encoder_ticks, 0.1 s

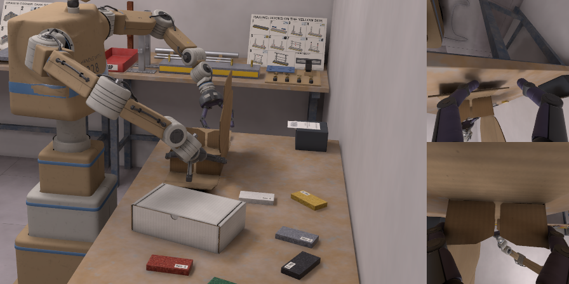R joints 79 40 -113 75 -13 43 -36, 451 -130 45, -1 87 -50, -100 0 0, 126, tips 0 -91 134, 0 88 137. L joints 85 59 -115 93 -18 9 -34, 485 277 23, 41 -55 -73, 89 41 19, 70, tips 0 44 146, 0 -43 146. Torso joints 444. Base. Camera 715 -2002 786, -10 94 -34, 99 12 3
2948,2498,768,2897,1897,2535,1637,126,0,-91,134,0,88,137,3017,2715,735,3108,1846,2155,1656,70,0,44,146,0,-43,146,444,0,0,2048

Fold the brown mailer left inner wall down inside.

2947,2497,768,2895,1896,2538,1639,126,0,-75,143,0,59,147,3025,2703,740,3128,1828,2123,1681,70,0,44,146,0,-44,146,444,0,0,2048
